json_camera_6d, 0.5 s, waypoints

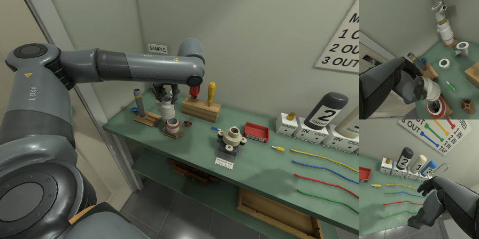R 442 82 288, 0 75 66, 85 -34 39, 74, tips 17 1 123, 28 92 125, 6 92 124, -13 40 67. L -52 -85 578, -1 75 66, 87 33 -36, 36, tips 17 -20 123, 26 -72 125, 6 -73 125, -13 -42 57. Base. Camera 484, 0 -75 -66
{"right": {"position": [0.442, 0.082, 0.288], "rotation": [-0.523, -0.565, 0.638, 0.853, -0.343, 0.394], "gripper": 0.074, "thumb": [0.017, 0.001, 0.123], "index": [0.028, 0.092, 0.125], "middle": [0.006, 0.092, 0.124], "ring": [-0.013, 0.040, 0.067]}, "left": {"position": [-0.052, -0.085, 0.578], "rotation": [0.486, -0.576, 0.657, 0.874, 0.329, -0.358], "gripper": 0.036, "thumb": [0.017, -0.020, 0.123], "index": [0.026, -0.072, 0.125], "middle": [0.006, -0.073, 0.125], "ring": [-0.013, -0.042, 0.057]}, "base": [0.000, 0.000, 0.000]}

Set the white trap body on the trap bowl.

{"right": {"position": [0.442, 0.082, 0.288], "rotation": [-0.523, -0.566, 0.637, 0.852, -0.343, 0.395], "gripper": 0.074, "thumb": [0.017, 0.002, 0.123], "index": [0.028, 0.092, 0.125], "middle": [0.006, 0.091, 0.124], "ring": [-0.013, 0.040, 0.066]}, "left": {"position": [-0.031, -0.065, 0.554], "rotation": [0.291, -0.624, 0.725, 0.956, 0.203, -0.210], "gripper": 0.021, "thumb": [0.020, -0.048, 0.115], "index": [0.025, -0.058, 0.121], "middle": [0.006, -0.058, 0.120], "ring": [-0.013, -0.042, 0.056]}, "base": [0.000, 0.000, 0.000]}
